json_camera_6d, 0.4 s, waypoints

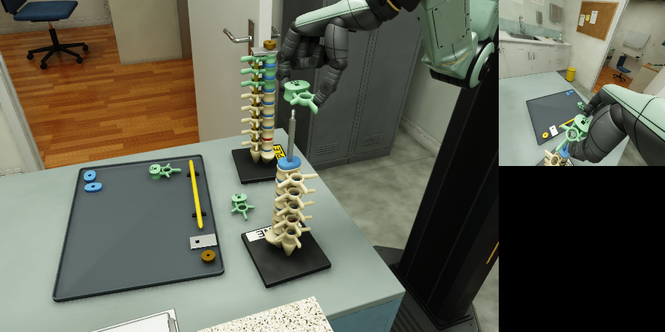R 88 -130 669, -26 89 38, -74 -44 52, 34, tips 19 20 149, 20 90 150, 8 54 76, -14 51 68. Base. Camera 686, 0 -80 -60
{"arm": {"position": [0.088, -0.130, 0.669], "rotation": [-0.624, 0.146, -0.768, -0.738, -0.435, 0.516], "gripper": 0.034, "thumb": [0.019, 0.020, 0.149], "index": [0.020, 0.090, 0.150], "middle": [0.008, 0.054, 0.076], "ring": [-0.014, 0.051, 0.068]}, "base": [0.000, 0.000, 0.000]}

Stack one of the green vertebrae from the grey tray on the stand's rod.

{"arm": {"position": [0.082, -0.111, 0.654], "rotation": [-0.630, 0.143, -0.763, -0.732, -0.439, 0.521], "gripper": 0.019, "thumb": [0.020, 0.036, 0.146], "index": [0.022, 0.074, 0.147], "middle": [0.008, 0.053, 0.076], "ring": [-0.014, 0.051, 0.068]}, "base": [0.000, 0.000, 0.000]}
